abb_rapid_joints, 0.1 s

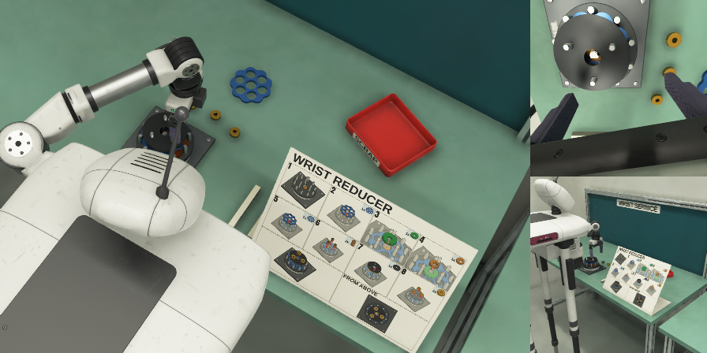R joints -93 99 74 123 74 98 44, 576 190 127, 1 0 -100, 97 23 1, 110. Torso joints 595. Base. Camera -302 -385 1791, 44 18 -88, 50 -86 7
MoveAbsJ [-92.5,98.8,74.3,123.2,74.0,97.7,43.8], vmax, fine, tool0;
g_MoveTo 109.7;
Set_torso [594.9];
Set_base [0.0,0.0,0.0];

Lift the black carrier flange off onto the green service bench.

MoveAbsJ [-99.1,99.6,74.7,124.9,73.1,96.8,59.9], vmax, fine, tool0;
g_MoveTo 109.8;
Set_base [-0.2,0.1,0.0];
